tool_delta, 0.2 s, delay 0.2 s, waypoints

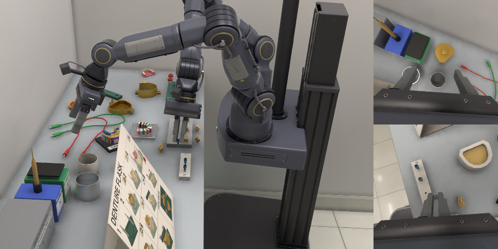R 0 809 1312, -12 88 -45, -97 0 26, 10. L -298 681 1186, -44 89 -11, -26 0 97, 81. Camera 1640, 2 50 87, 100 -3 0

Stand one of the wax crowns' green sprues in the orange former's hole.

R467590475491500516497 L500500500500501501500
